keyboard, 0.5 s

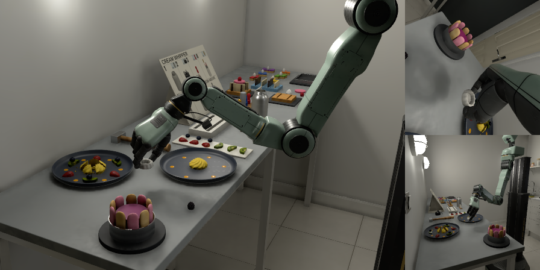R -154 576 1257, -32 91 27, -65 0 -76, 26, tips 19 24 148, 20 84 150, 8 53 78, -13 50 70. Base. Camera 672, 1 36 93, 100 -3 0

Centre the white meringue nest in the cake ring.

> a1 r36 s86 e1 x15
